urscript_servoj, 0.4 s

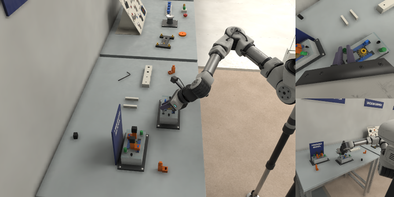R joints 51 102 -95 127 -128 81 98, 766 40 99, 68 -18 -72, -25 -97 0, 12. Torso joints 623. Base. Camera 646 992 952, 15 -75 -64, -98 -20 0
servoj([0.8949, 1.7836, -1.6625, 2.2190, -2.2378, 1.4181, 1.7060])
rq_move(226)
set_torso([0.623])
set_base([0.000, 0.000, 0.0000])

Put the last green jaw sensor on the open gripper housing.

servoj([0.8908, 1.7700, -1.6835, 2.2172, -2.2615, 1.4140, 1.7139])
rq_move(255)
